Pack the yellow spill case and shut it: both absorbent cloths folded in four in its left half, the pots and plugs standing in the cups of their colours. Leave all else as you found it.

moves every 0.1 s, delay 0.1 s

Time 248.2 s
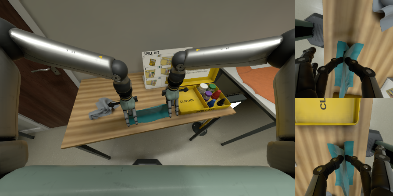C553 R536632341500600496523496403000t500490645i523586642m500508647r477589640e597529313 L475631326501600496477504597000t500511645i523422645m500494647r477422645e410524315 E500552

R512481462496501499500e516489487 L511479464495502499500
R512481462496501499500e515488486 L511479464495502499500
R512482463495501498500e511482486 L511480465496501499500
R511483466495501498500e510481486 L510481468496501499500
R507487474 L507486476497501500500
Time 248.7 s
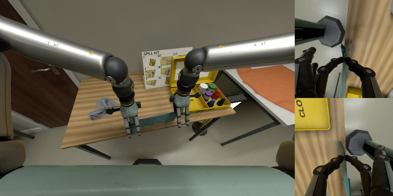C553 R543622320503599488521488403000t500490645i523586642m500508647r477589640e605520304 L481620307503599489479512597000t500511645i523422645m500494647r477422645e411518313 E500552

R505492484498501499500 L504491485497501500500
R503496492 L502496492
R500498497499500500500
hold
hold
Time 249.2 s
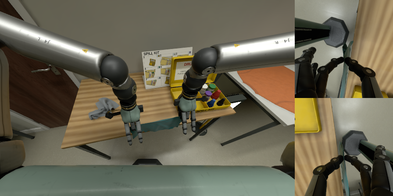C553 R545619314503599486520485403000t500490645i523586642m500508647r477589640e607519303 L483617301503599485480515597000t500511645i523422645m500494647r477422645e412517313 E500552

R500500499
hold
R500501499 L500501499
R500506499 L499506499
R500514500 L499514499
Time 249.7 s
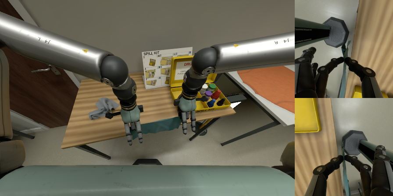C553 R545619314503599485520485403000t500490645i523587642m500508647r477589640e607520303 L483617301503599485480515597000t500511645i523422645m500494647r477422645e412517314 E500552

R500524500 L499524499501500500500
R500530502 L498529501
R498530507 L497529506e504517508
R497526513 L495526513
R495520521500500500500e484511513 L493521521500499499500
